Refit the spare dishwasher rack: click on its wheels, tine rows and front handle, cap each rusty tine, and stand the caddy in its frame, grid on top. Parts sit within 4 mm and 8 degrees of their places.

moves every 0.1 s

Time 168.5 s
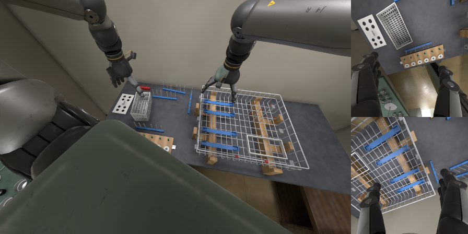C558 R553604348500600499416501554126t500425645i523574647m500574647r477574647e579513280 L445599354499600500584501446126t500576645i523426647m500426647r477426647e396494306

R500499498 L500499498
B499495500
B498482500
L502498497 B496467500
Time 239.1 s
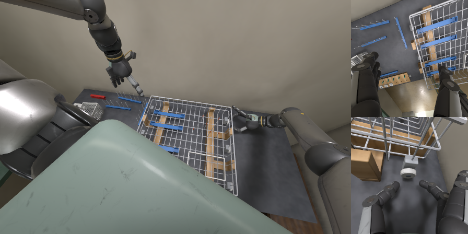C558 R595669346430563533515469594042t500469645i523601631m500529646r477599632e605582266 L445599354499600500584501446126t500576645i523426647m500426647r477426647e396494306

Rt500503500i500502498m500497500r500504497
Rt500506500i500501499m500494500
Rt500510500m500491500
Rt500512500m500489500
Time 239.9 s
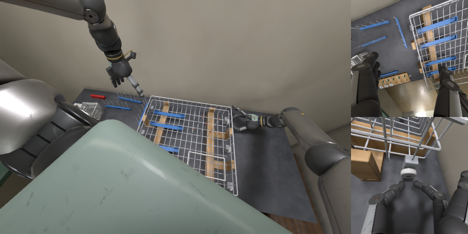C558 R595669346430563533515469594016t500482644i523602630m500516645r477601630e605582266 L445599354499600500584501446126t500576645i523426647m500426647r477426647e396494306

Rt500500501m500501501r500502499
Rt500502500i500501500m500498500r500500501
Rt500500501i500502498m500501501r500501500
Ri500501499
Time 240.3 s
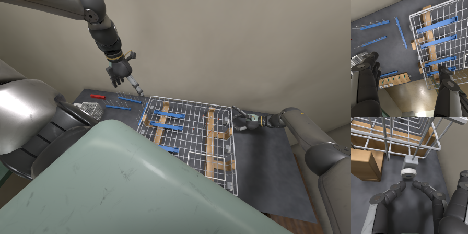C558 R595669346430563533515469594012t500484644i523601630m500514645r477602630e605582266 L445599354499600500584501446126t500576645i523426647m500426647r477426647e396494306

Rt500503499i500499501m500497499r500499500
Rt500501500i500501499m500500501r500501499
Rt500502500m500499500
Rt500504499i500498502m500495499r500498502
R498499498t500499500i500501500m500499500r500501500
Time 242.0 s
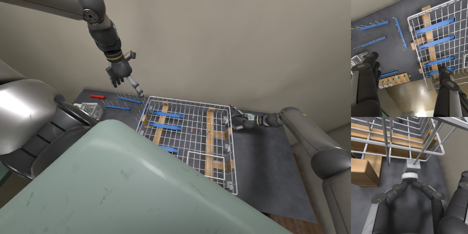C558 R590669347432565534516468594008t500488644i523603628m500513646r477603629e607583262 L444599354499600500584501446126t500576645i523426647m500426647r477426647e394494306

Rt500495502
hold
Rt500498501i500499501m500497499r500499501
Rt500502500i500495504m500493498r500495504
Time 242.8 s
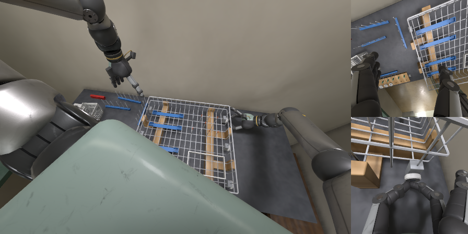C558 R588669347432565533516469594000t500493640i523596635m500507644r477595635e607584261 L444599354499600500584501446126t500576645i523426647m500426647r477426647e394494306

R476496502i500493505r500493505
Rt500498502i500493505r500493504
Ri500493504r500495504
Ri500494504r500494504
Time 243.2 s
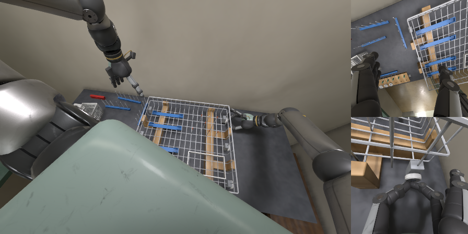C558 R588669347432565534516469594000t500494640i523588640m500508643r477588640e607584261 L444599354499600500584501446126t500576645i523426647m500426647r477426647e393494305

R477495502i500495503r500493504
R486496500t500496503i500499501m500498500r500496502
R502496497t500490504i500507495m500505502r500506496
R513496495t500484505i500511493m500513503r500512492
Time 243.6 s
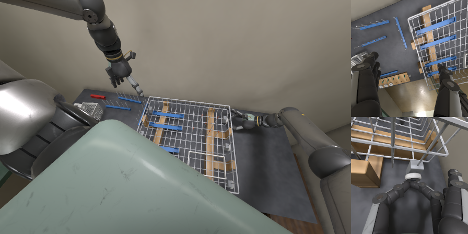C558 R591669347430564533515468594002t500489643i523588640m500509645r477586641e606583263 L444599354499600500584501446126t500576645i523426647m500426647r477426647e395494306

R515498496500500500500t500484503i500516488m500515502r500513491
R517496494i500511492r500512491
R525490491i500507494r500510492
R526479489503497497500i500503497
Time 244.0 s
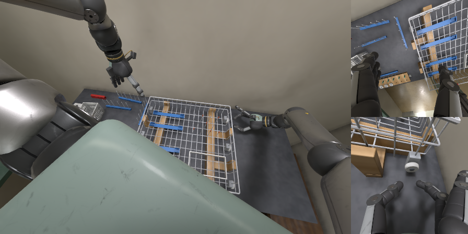C558 R601666344430564533515468594028t500477645i523600631m500523646r477600631e605581266 L445599354499600500584501446126t500576645i523426647m500426647r477426647e396494306

R517466490509490492500
R506458494517481487500t500499500i500503497
R498460497523473481500
R493464500525468479500i500503497
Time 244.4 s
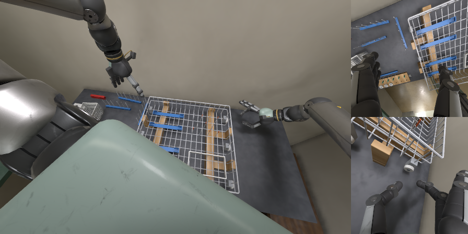C558 R603649343436571530475444579030t500476645i523600632m500523646r477602629e619570256 L444599354499600500584501446126t500576645i523426647m500426647r477426647e395494306

R491465502525466479500
R489466503525465479500
R486468504524463479500i500503498e504462503
R482471505522462479500e497463509
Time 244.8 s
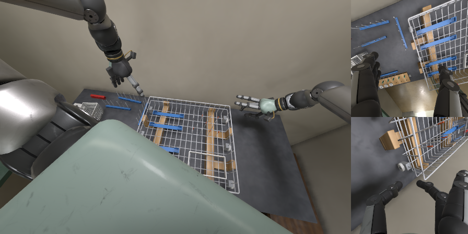C558 R598636345445580525425440527030t500475645i523600632m500523646r477602629e624555253 L445599355499600500584501446126t500576645i523426647m500426647r477426647e395494306

R477475507521462480500i500504496e493468513
R473480508520461481500i500502498
R471485510518460482500
R470490510516462483500
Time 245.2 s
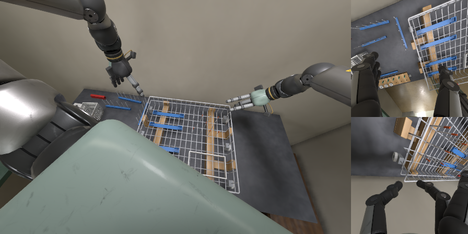C558 R587628349456587520414465462030t500475645i523602629m500523646r477602629e620541260 L445599355499600500584501446126t500576645i523426647m500426647r477426647e396494306

R473495509514465485500
R481498505510474489500
R492498501
R499499498501498500500
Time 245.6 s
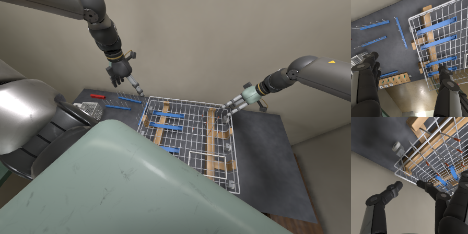C558 R580628351462591518426482435030t500475645i523603629m500523646r477602629e614536265 L445599354499600500584501446126t500576645i523426647m500426647r477426647e396494306

hold
hold
hold
R499499499
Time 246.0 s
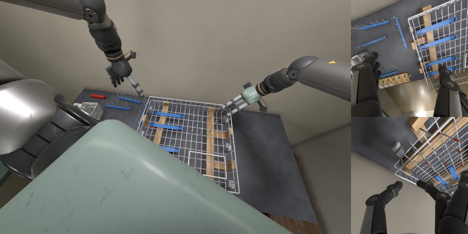C558 R580628351461590518427481435030t500475645i523603629m500523646r477602629e614536265 L445599354499600500584501446126t500576645i523426647m500426647r477426647e396494306

R499499500
hold
hold
hold
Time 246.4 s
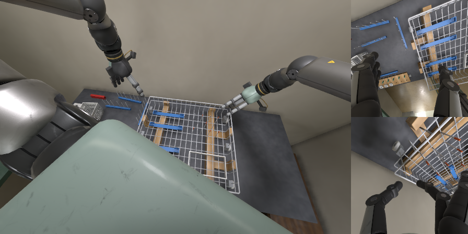C558 R580628352461590518427481435030t500475645i523603629m500523646r477602629e613536265 L445599354499600500584501446126t500576645i523426647m500426647r477426647e396494306

B499502500
B497507500
B494515500
B491523500
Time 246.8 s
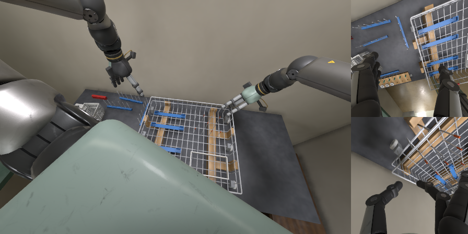C558 R579628352461590518427481435030t500475645i523603629m500523646r477602629e613536266 L444598354499600500584501446126t500576645i523426647m500426647r477426647e395494306

R496498499500500499500 B487530500
B484537500
B482543501
B480548501
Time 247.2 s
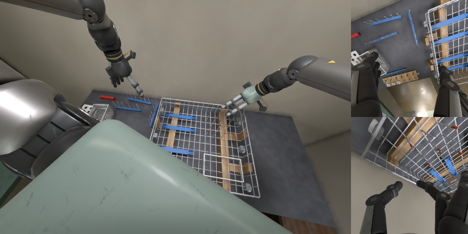C558 R580627351461590518426482435030t500475645i523603629m500523646r477602629e616536265 L444599354499600500584501446126t500576645i523426647m500426647r477426647e398494305

R499500500 B478553500
B477557500
B476559501
B474562501
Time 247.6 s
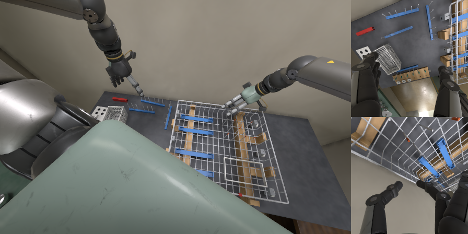C558 R580628352461590518426482435030t500475645i523603629m500523646r477602629e617536265 L444599354499600500584501446126t500576645i523426647m500426647r477426647e399494305

B474563500
B474564500
B474562501
B475559501
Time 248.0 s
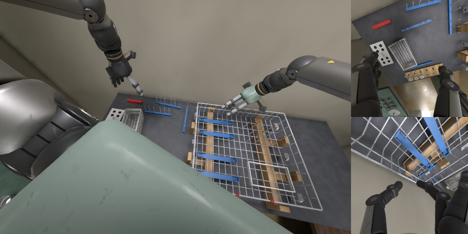C558 R580628352462591518426482435030t500475645i523603629m500523646r477602629e617536265 L445599354499600500584501446126t500576645i523426647m500426647r477426647e400494305

B476557500
B478554500
B480549500
B482544501
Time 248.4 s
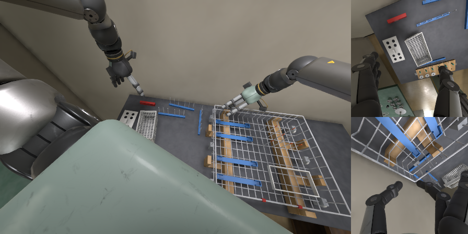C558 R581628352462591518426482435030t500475645i523603629m500523646r477602629e617536265 L445599354499600500584501446126t500576645i523426647m500426647r477426647e399494305

B484538501
B487531500
B490524500
B493517500
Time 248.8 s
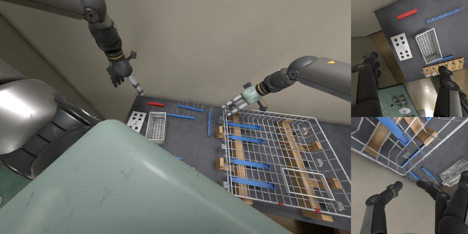C558 R581628351462591518426482435030t500475645i523603629m500523646r477602629e616536265 L445599354499600500584501446126t500576645i523426647m500426647r477426647e398494306

B496508500
hold
hold
hold
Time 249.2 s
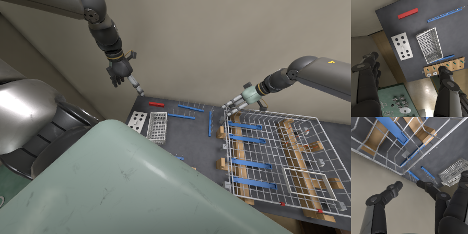C558 R580628352461590518426481435030t500475645i523603629m500523646r477602629e613536266 L445599354499600500584501446126t500576645i523426647m500426647r477426647e396494306

hold
hold
hold
hold
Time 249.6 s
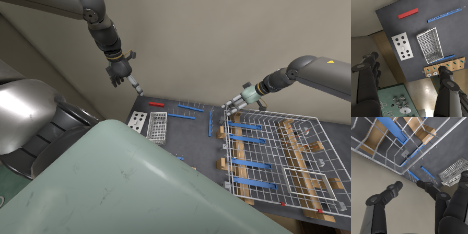C558 R580628352462591518426482435030t500475645i523603629m500523646r477602629e614536265 L445599354499600500584501446126t500576645i523426647m500426647r477426647e396494306

hold
hold
Rt500497501i500499501m500502501r500499501
Rt500485504i500492506m500514504r500492506
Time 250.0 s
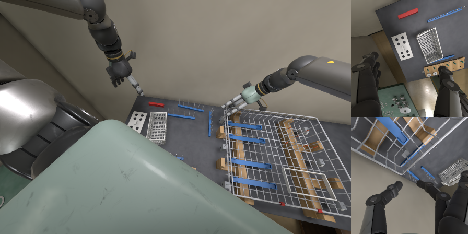C558 R580628352461590518426482435032t500475645i523602629m500524647r477602630e613536266 L445599354499600500584501446126t500576645i523426647m500426647r477426647e396494306

Rt500470505i500482513m500530505r500482513
Rt500457501i500475515m500544500r500475515
Rt500460497i500478512r500478512
R500499498m500525495
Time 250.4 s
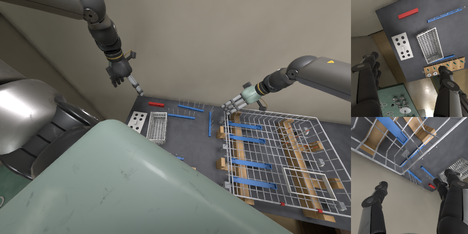C558 R580628352461591518426482435113t500435648i523578645m500565649r477578645e613536266 L445599354499600500584501446126t500576645i523426647m500426647r477426647e396494306

hold
hold
hold
R498499499502496498500t500501499i500495501m500497500r500496501
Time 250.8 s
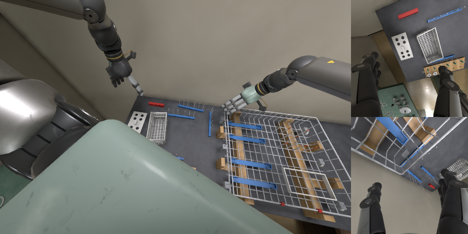C558 R580628352462591518427482434126t500426646i523574646m500573647r477574646e613536266 L445599354499600500584501446126t500576645i523426647m500426647r477426647e396494306

R495499500503491497500t500505499i500492500m500493500r500492500
R494499501503490496500t500509499i500489500m500490500r500490500
R495499501503490496500t500510500i500489500m500489500r500489500
R495499500503490496500t500509500i500490500m500489500r500490500
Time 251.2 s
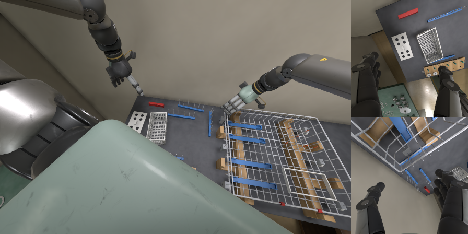C558 R578628352464592516437489423109t500435645i523562647m500562647r477562647e611534268 L445599354499600500584501446126t500576645i523426647m500426647r477426647e396494306

R495499500503489496500t500508500i500489500m500489500r500489500
R495499500503489496500i500489500m500489500r500489500
R495499500503490496500t500506500i500489500m500489500r500489500
R495499500503490497500t500507500i500489500m500489500r500489500
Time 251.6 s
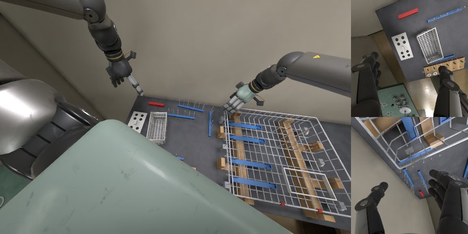C558 R575628353467593515450496414089t500442646i523549647m500549647r477550647e607532270 L445599354499600500584501446126t500576645i523426647m500426647r477426647e396494306

R494500500503489497500t500508500i500488500m500489500r500489500
R494500500503489496500t500509499i500488500m500489500r500489500
R495500500503490496500t500509499i500488500m500488500r500488500
R495500500503490496500t500510500i500488500m500488500r500488500
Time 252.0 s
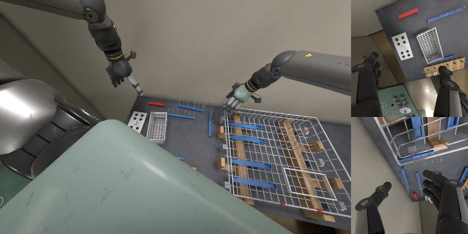C558 R573628354470594514465502406067t500451645i523536647m500536647r477537647e604530272 L445599354499600500584501446126t500576645i523426647m500426647r477426647e396494306

R495500500503489496500t500510500i500488500m500488500r500488500
R494500500503489497500t500510500i500489500m500489500r500488500
R495501500502489497500t500510500i500495500m500494500r500494500
R495501500502489496500t500511500i500496500m500495500r500495500
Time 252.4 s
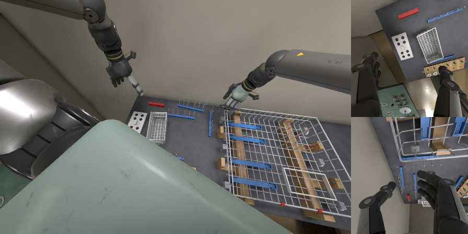C558 R571629355473595512482507402046t500461645i523525647m500525647r477525647e601528274 L445599354499600500584501446126t500576645i523426647m500426647r477426647e396494306

R495501501502489496500t500512500
R495501501502489497500t500512500
R495501500502489497500t500503499i500497499m500498499r500497499e493503505
R496501499503490497500t500501500i500499500m500500499r500499500
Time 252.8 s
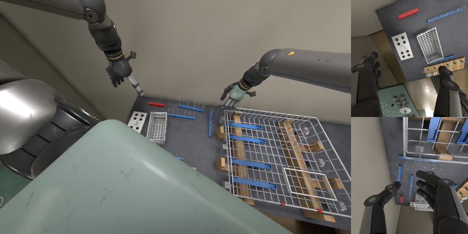C558 R569630356476596511499511401033t500471645i523523646m500522647r477523647e597528277 L445599354499600500584501446126t500576645i523426647m500426647r477426647e396494306

R495502500502490497500t500503500
R496502500502489496500t500503500m500499500e490503507
R496502500502489496500t500506499i500498500m500498500r500498500e493506506
R496503500502489497500t500502500i500501500m500500501r500501500
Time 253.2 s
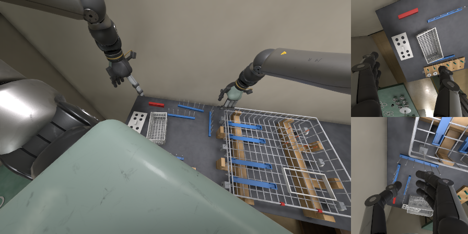C558 R567631356479597510516513402029t500474645i523522647m500521646r477522647e594529279 L445599354499600500584501446126t500576645i523426647m500426647r477426647e396494306

R496504499501489497500t500502500i500501500r500501500
R497504499501489497500i500501500r500501500
R497503500502489497500m500501500
R497503499502489497500e493506505
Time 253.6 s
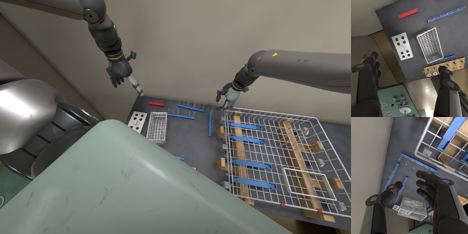C558 R565633357482598508533514407030t500475645i523523647m500523647r477523647e591529281 L445599354499600500584501446126t500576645i523426647m500426647r477426647e396494306

R498503499501489497500
R498504499501489497500e493508505
R499504499501489497500e494509505
R499505498501489497500e493507505
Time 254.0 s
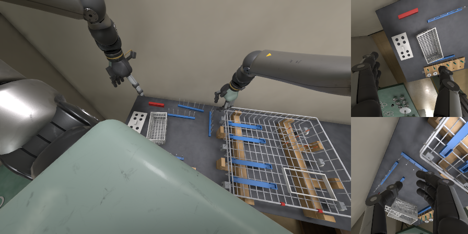C558 R564635357485599507549513414030t500475645i523523647m500523647r477523647e589531282 L445599354499600500584501446126t500576645i523426647m500426647r477426647e396494306

R499504499501488497500e492506505
R499507499501485496500e490508506
R499509499501480495500e488510507
R499513499501471493500e484515509
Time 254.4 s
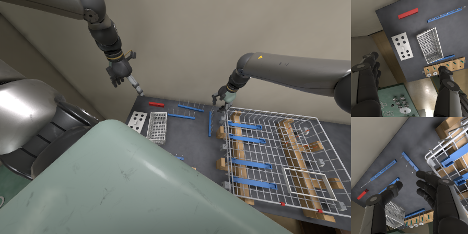C558 R564639357490599504571511431030t500475645i523523647m500523647r477523647e585534284 L445599354499600500584501446126t500576645i523426647m500426647r477426647e396494306

R499518499501463492500e481521510
R499520498500460491500e478526510
R499520498499462492500e477525509
R499517498499476495500e483522506
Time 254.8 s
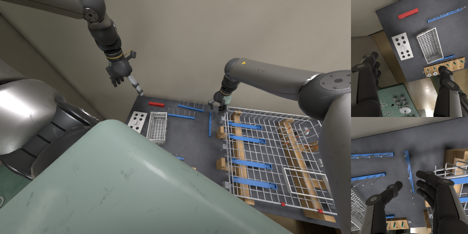C558 R564648357499600500598501479030t500475645i523523647m500523647r477523647e578543288 L445599354499600500584501446126t500576645i523426647m500426647r477426647e396494305

R500514498e492522503
R501508498e496513502
hold
hold
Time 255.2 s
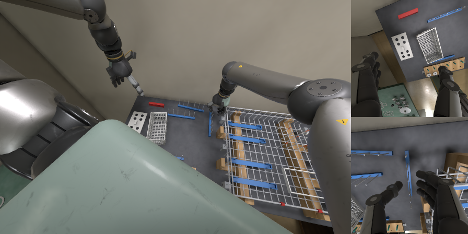C558 R564651357500600500598500482030t500475645i523523647m500523647r477523647e576548289 L445599354499600500584501446126t500576645i523426647m500426647r477426647e396494306

hold
hold
R498504489
R496513480499500500500
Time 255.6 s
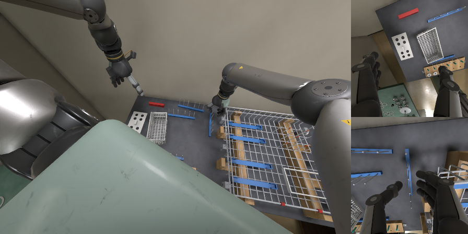C558 R563653355500600500598500482030t500475645i523523647m500523647r477523647e578548288 L445599354499600500584501446126t500576645i523426647m500426647r477426647e396494306

R496528480
R497542483t500502500i500498500m500498500r500498500
R499545491500500501500i500499500r500499500e493536500
R500541497t500504499i500498499m500497499r500497499e487538500
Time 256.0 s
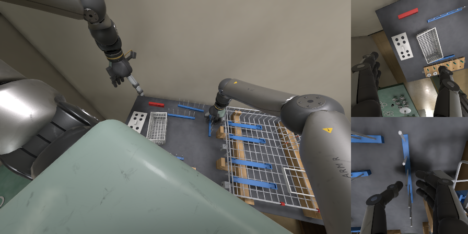C558 R562670350499600499598500482027t500477645i523521647m500521647r477522647e579558288 L445599354499600500584501446126t500576645i523426647m500426647r477426647e396494306

R500529498t500501500i500499500m500498500r500498500e487528501
R502520497t500504500i500497500m500496500r500495500e491519499
R502508498t500504500i500496500m500496500
Rt500504500i500496500m500495500r500495500
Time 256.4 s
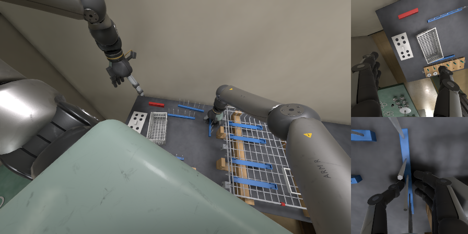C558 R562678350500600499598500482020t500480645i523517646m500518647r477518647e575566287 L445599354499600500584501446126t500576645i523426647m500426647r477426647e396494306

R501499498500500500500t500504500i500496500m500495500r500495500
Rt500504500i500496500m500495500r500495500
Rt500504500i500496500m500495500r500495500
Rt500504500i500496500m500495500r500495500
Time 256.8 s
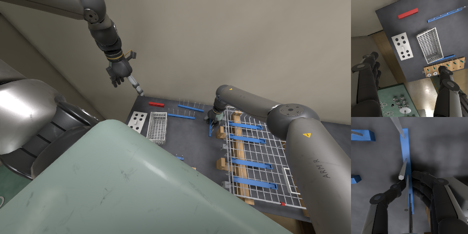C558 R562678350500600499598500482012t500483645i523513646m500513647r477513647e575566287 L445599354499600500584501446126t500576645i523426647m500426647r477426647e396494306

Rt500499500i500496500m500498500r500494500
Rt500501499i500499500r500499499
Rt500507497i500498499m500497498r500497498
Rt500513495i500497498m500494497r500496497
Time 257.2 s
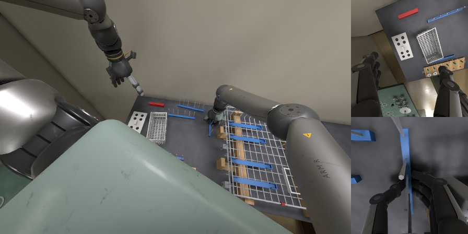C558 R562678350500600499598500482011t500483645i523512646m500512647r477511647e575566287 L445599354499600500584501446126t500576645i523426647m500426647r477426647e396494306

Rt500514495i500495498r500494498
Rm500494498r500494498
Ri500494498m500493498
hold
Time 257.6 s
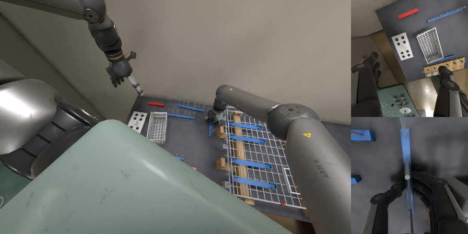C558 R562678350500600499598500482009t500485644i523512646m500512647r477512647e575566287 L445599354499600500584501446126t500576645i523426647m500426647r477426647e396494306

Rm500493497
hold
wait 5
R501495498
R501491498
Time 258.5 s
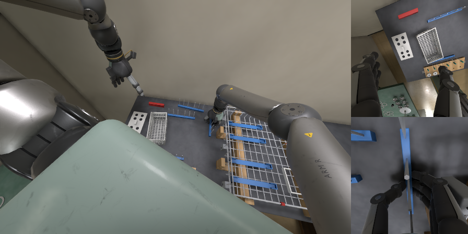C558 R562677350500600499598500482009t500485644i523512646m500512646r477512647e576566287 L445599354499600500584501446126t500576645i523426647m500426647r477426647e396494306

R500481498
R500469498
R501454498
R501442498
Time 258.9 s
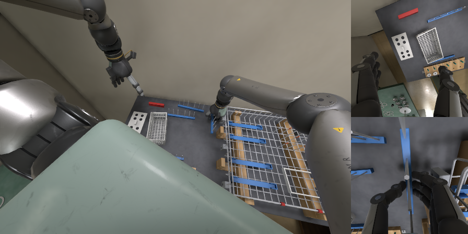C558 R562661349500600499598500482009t500485644i523512646m500512646r477512647e581556287 L445599354499600500584501446126t500576645i523426647m500426647r477426647e396494306

R501437498501504501500
R500436498503508501500
R501435498505513502500
R503437495507517503500
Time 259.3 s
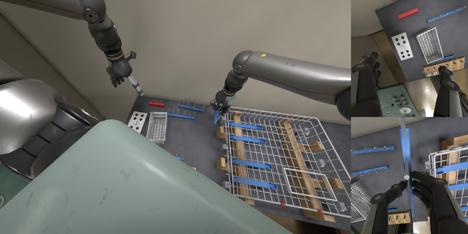C558 R562633349499600506595503468009t500485644i523512646m500512646r477512647e591539282 L445599354499600500584501446126t500576645i523426647m500426647r477426647e396494306

R512440487508519504500
R523448477508520505500
R535462466507520506500
R543474459507519506500
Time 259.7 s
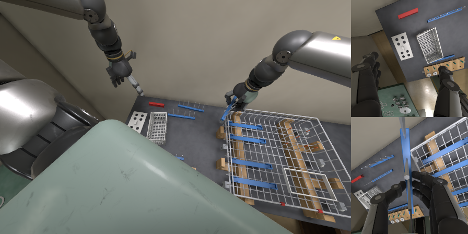C558 R574613338495598519580515442009t500485644i523512646m500512646r477512647e611529266 L445599354499600500584501446126t500576645i523426647m500426647r477426647e396494306

R547485455507519506500
R547492454507518507500
R547496454507518508500
R547498454507518508500e531513425
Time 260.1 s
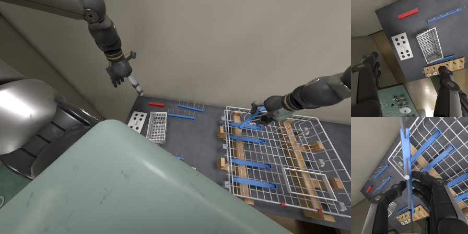C558 R594610319492594532559530425009t500485644i523512646m500512646r477512647e631533237 L445599355499600500584501446126t500576645i523426647m500426647r477426647e395494306

R548500453506518508500e523514422
R548500454506518509500e515517420
R548500454506518510500
R548499454506518510500
